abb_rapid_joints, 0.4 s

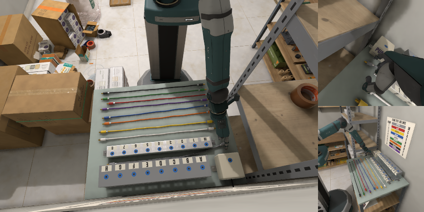R joints -21 62 89 -2 17, 631 248 34, -14 13 -98, 98 14 -12, 42, tips 17 26 106, 23 123 116, 6 44 74. Torso joints 707. Base. Camera 884 -10 827, -44 -3 -90, -1 100 -3
MoveAbsJ [-21.3,61.7,88.6,-1.5,16.6], vmax, fine, tool0;
g_MoveTo 41.8;
Set_thumb [17.5,26.5,106.4];
Set_index [23.3,122.7,115.9];
Set_middle [6.2,43.8,74.0];
Set_torso [707.4];
Set_base [0.0,0.0,0.0];

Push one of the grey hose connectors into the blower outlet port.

MoveAbsJ [-21.2,61.1,87.9,-0.3,16.5], vmax, fine, tool0;
g_MoveTo 41.6;
Set_thumb [17.0,26.3,106.8];
Set_index [23.1,121.7,116.3];
Set_middle [6.2,43.9,74.0];
